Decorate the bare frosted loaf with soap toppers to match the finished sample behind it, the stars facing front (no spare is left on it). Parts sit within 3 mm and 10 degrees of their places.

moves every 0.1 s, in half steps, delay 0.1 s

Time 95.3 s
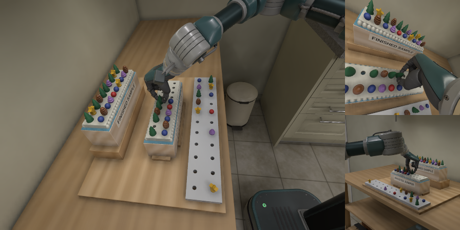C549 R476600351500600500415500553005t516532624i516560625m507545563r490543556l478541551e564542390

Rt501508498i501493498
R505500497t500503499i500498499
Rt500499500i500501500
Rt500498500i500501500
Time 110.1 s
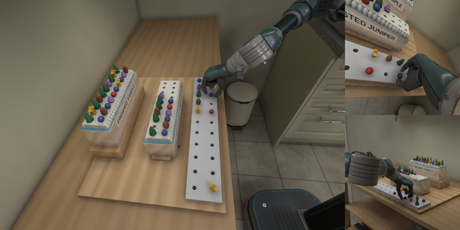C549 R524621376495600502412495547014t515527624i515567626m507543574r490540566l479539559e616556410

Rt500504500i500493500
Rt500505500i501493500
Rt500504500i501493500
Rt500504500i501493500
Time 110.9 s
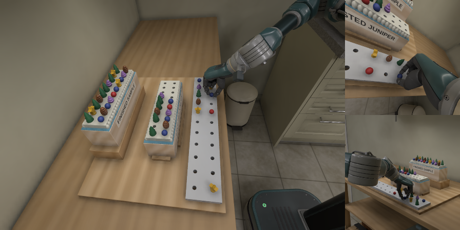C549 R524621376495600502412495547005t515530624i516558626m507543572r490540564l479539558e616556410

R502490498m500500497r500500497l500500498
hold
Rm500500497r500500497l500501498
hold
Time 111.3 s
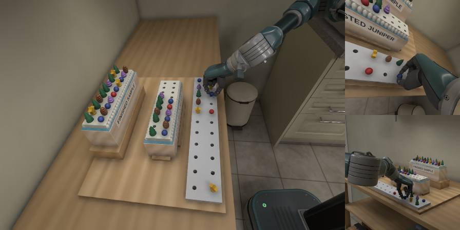C549 R524620376495600502412495547005t515531624i516558626m507544568r490540560l479540555e616556410

hold
R502488498m500501499r499501499l500501499
R501476496
R491458493502502500500
R477444489
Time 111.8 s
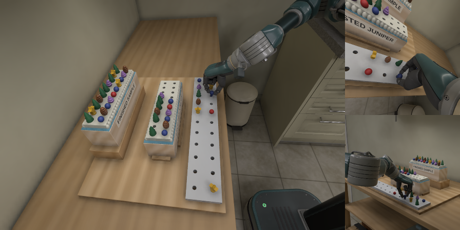C549 R524617376495600502412495547006t515531624i516558626m507544567r490541559l478541554e615556410

R454434481500504500500
R433432472
R420438467500504500500e409460483
R414444466e404454476
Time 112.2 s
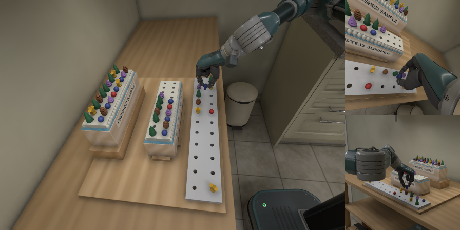C549 R513603372495600502413495549006t515531624i516558626m507544567r490541559l478541554e600551408

R410450465500504500500e407454471
R412462463500504500500
R424476469
R441494476500504502500
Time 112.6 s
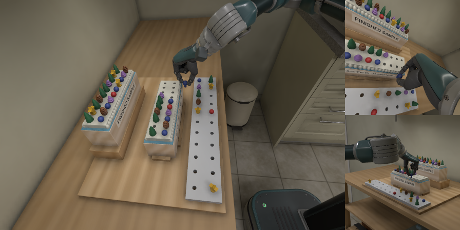C549 R493594365496600503414495551006t515531624i516558626m507545567r490541559l478541554e581543401

R466506485
R489512492
R500510498502500500500
hold
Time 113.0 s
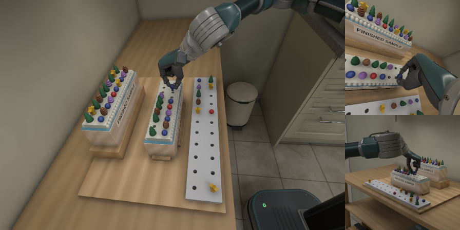C549 R487596362496600503415495553006t515531624i516558626m507545567r490541559l478541554e577542399

hold
hold
R502500498
R500504500
R500510500
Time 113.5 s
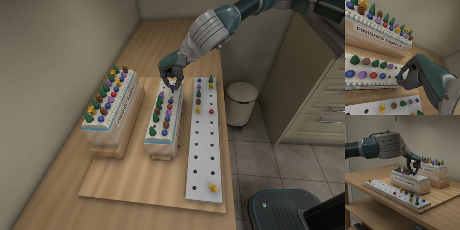C549 R487597362496600503415495552006t515531624i516558626m507545567r490541559l478541554e577542398

R502516498
R502516498
R502514498
R502508498
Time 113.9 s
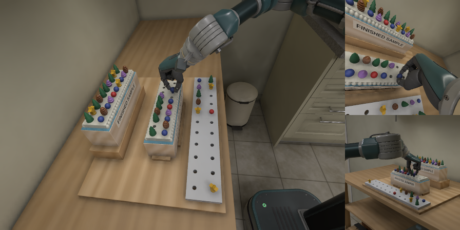C549 R486600363496600503415495553006t515531624i516558626m507545567r490541559l478541554e576544398

hold
hold
Rt501504499i500496499
R505500497t500501500i500499500
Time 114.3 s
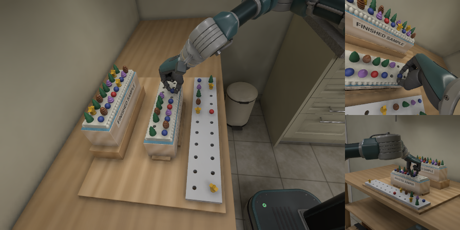C549 R486601363496600503415495552006t515531624i516558626m507545567r490541559l478541554e576544398

Rt500499500i500501500
R503498496t500498500i500501500
R502492498t500497500i500501500
R504484499t500497500i500502500
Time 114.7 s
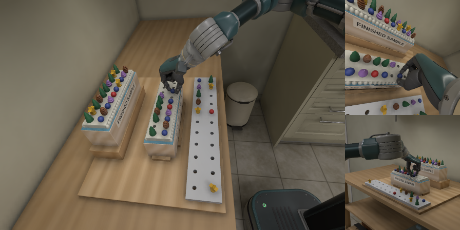C549 R487600363496600503415495552009t515529624i516560626m507545567r490541559l478541554e576544398

R517474506498498500500t500495500i499507499m500500501r500500501l500500501
R534470517498496498500t500498500m500500502r500500502l500498503
R559484537498496498500m500501503l500499504
R578506547498496498500t500501500i500502500m500500502r500500502
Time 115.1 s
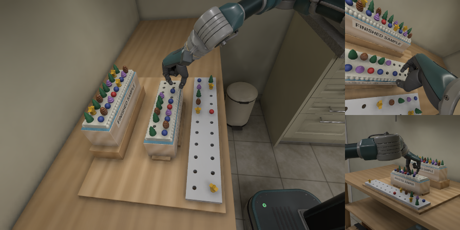C549 R493596366497600502414496551015t515526624i515567625m507545569r490541561l478540556e584544402

R586530550498496498500m499500502r500500502l501499503
R579548543498496498500m499500502r500500502l501499502
R558558532499496496500m500500502r500500502l501500501
R538558519499496496500m500500502r500500502l500500501
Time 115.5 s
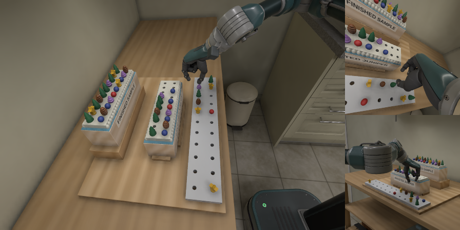C549 R509605376498600500412498548015t515526624i515567625m506545571r490541563l479539559e602552408

R519546509m500500502r500500502
R508532503500498498500
R502514498
Rm500499501r500499501l501500500
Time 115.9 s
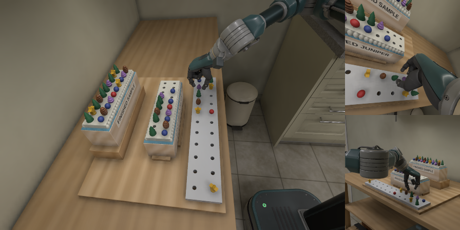C549 R511612378500600500412500547015t515526624i515567625m506544573r490541565l478539560e605553409

hold
Rm500499501
R502500498m500500501
R502512498
R502526498
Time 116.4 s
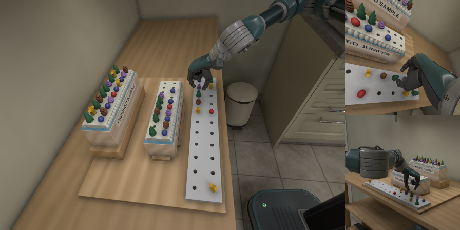C549 R512613378500600500412500547014t515526624i515567625m506543574r490540566l479539560e605553409

R502532498
R502532498
R502522498
R502510498
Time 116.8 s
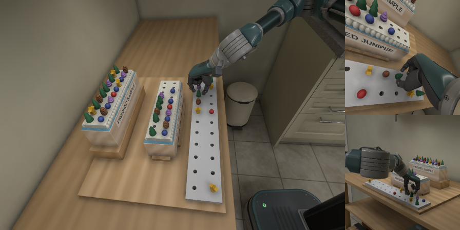C549 R512620378500600500412500547014t515526624i515567625m506544574r490540566l479539560e604554409

R500502498
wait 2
R502498498t500503500i500498500
Rt500505500i500496500
hold
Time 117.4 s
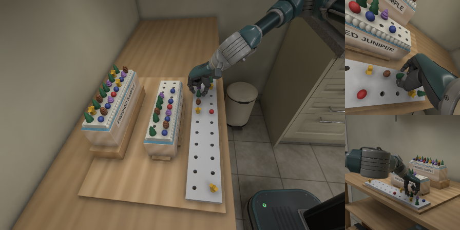C549 R511620378500600500412500547013t515528624i515567625m506544574r490540566l479539560e603554409

Rt500504500i500496500
Rt500504500i500496500
Rt500504500i500496500
Rt500501500i500499500
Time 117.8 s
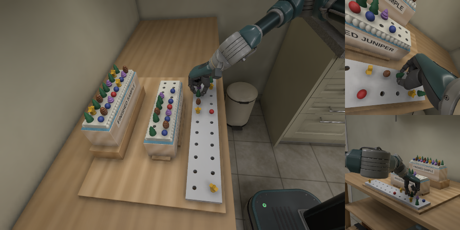C549 R512620378500600500412500547006t515532625i515562626m506544574r490540566l479539560e603554409

Rt500504498i500496498m500500499r500501499l500500499
Rt501505498i501495498m500500497r500500497l500500497
R502494498t500507498i501494498
R502490498i501495499m500500497r500500497l501500497
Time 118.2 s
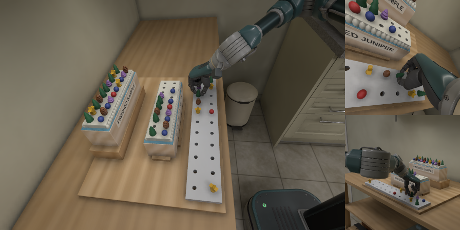C549 R512620378500600500412500547005t515532624i516561625m506544572r490540564l479539557e603554409

Rm500500497r500500497l501501497
R503496496t501506499m500500497
Rm500500497r500501498
hold
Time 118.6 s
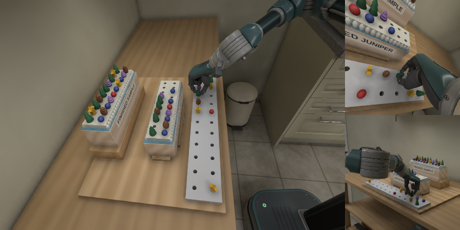C549 R512619378500600500412500547005t515533624i516562625m506544568r490540561l479540555e604554409

R502496498m500500498r500501499l500501499
R502488498
R502476498
R499454496
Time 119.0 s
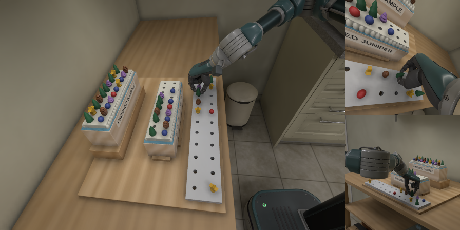C549 R512617378500600500412500547005t515533624i516562625m507544567r490541560l479541554e604554409

R493434493500502500500
R474416486500504500500e475478494
R455410477500504500500e449462487
R432418468500504500500e428456480
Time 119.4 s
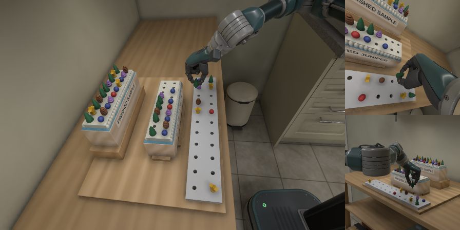C549 R506601375500600500413500549005t515533624i516562625m507544567r490541560l479541554e599549408

R418434462500504500500
R407458459500504500500
R403478458502504500500
R418500462
